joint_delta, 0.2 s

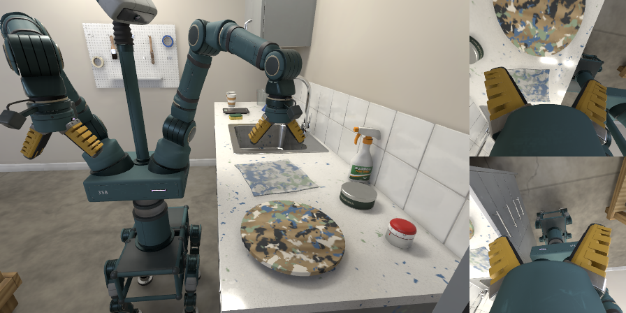R joints -32 29 -3 84 -16 78 35, 519 5 275, 0 0 -100, 0 -100 0, 87. L joints -19 10 -55 90 -9 73 -33, 423 489 258, 0 0 -100, 0 -100 0, 87. Torso joints 100. Camera 1010 323 486, -91 8 -41, 9 100 1

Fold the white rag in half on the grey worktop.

R498500501503499498499460 L444516422501526496481460
